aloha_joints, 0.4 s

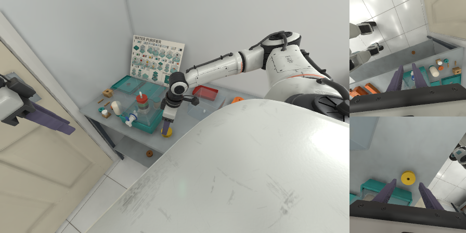R joints 91 75 -112 120 75 -60 19, 404 -321 68, 18 9 -98, -49 87 -1, 77. L joints 83 10 -63 72 83 -99 -29, 526 -13 260, 0 -26 -97, 100 3 0, 30. Torso joints 384. Base. Head -49 49. Camera 122 -59 570, 44 -50 -75, -75 -66 0
[1.455, 0.180, -1.097, 1.259, 1.446, -1.733, -0.500, 0.23, 1.581, 1.310, -1.958, 2.087, 1.305, -1.050, 0.331, 0.60, 0.384, 0.000, 0.000, 0.000, -0.850, 0.848]

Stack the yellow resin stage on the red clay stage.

[1.455, 0.179, -1.097, 1.258, 1.446, -1.733, -0.500, 0.23, 1.563, 1.302, -1.962, 2.078, 1.289, -1.032, 0.339, 0.60, 0.384, 0.000, 0.000, 0.000, -0.850, 0.848]
